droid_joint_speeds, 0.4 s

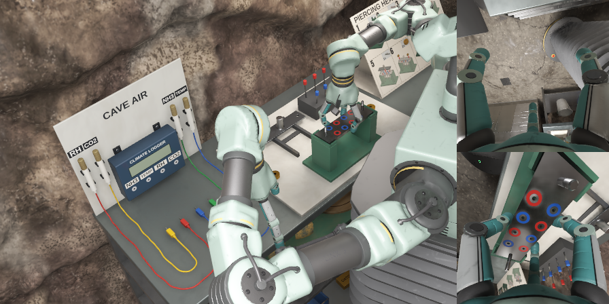R joints 81 61 -84 133 -134 114 -125, 366 -275 134, 2 -3 -100, 94 -35 3, 67, tips 0 -44 147, 32 24 148, -33 24 149. L joints 122 64 -86 127 -109 135 -72, 324 299 346, 0 0 -100, 0 -100 0, 142, tips 0 82 147, 71 -41 147, -71 -41 147. Torso joints 428. Base. Camera -70 863 1159, 45 -59 -67, -86 -50 -14

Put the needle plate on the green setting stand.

[0.00, 0.00, 0.00, -0.01, 0.00, -0.01, -0.01, 0.24, 0.000, -0.125, 0.012, 0.063, 0.071, 0.010, -0.058, 0.068, 0.008, 0.00, 0.00, 0.00, 0.00, 0.00, 0.00, 0.00, 0.00, 0.000, 0.000, 0.000, 0.000, 0.000, 0.000, 0.000, 0.000, 0.000, 0.000, 0.000, 0.000, 0.000]
